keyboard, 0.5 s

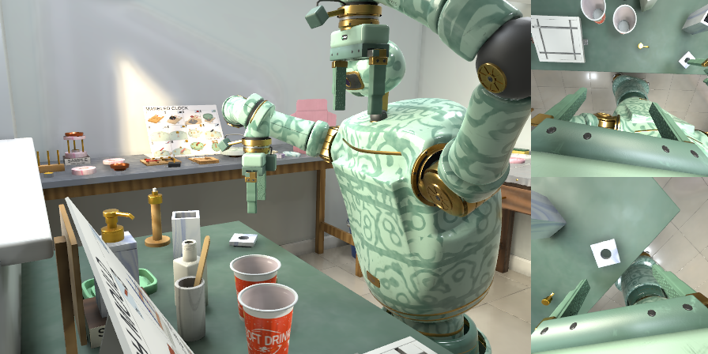R -21 270 1015, 0 100 0, 17 0 99, 110. L 149 31 732, 0 100 0, -30 0 96, 110. Base. Camera 1171, 0 20 98, 100 0 0

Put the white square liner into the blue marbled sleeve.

B 27 -7 2.2
